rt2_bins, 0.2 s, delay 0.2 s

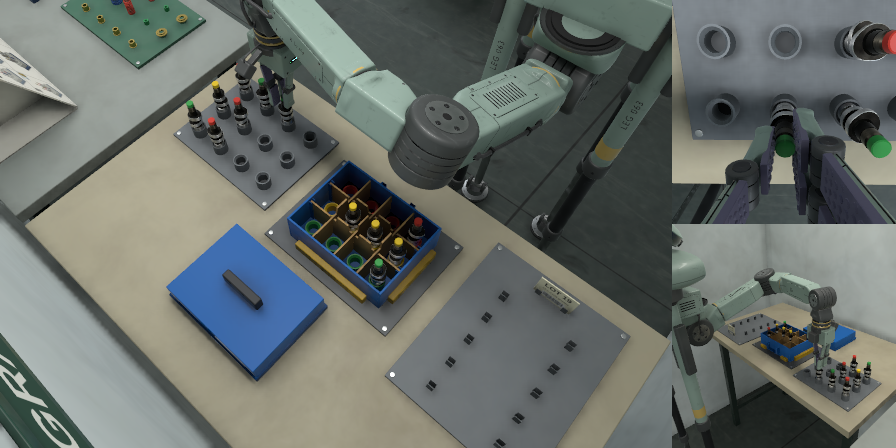R 461 -420 94, 0 0 -100, -13 -99 0, 12. Base. Camera 973 79 890, -38 -29 -88, -57 82 -2

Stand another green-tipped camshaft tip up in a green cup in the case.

0 128 128 134 128 128 128 255 128 128 128
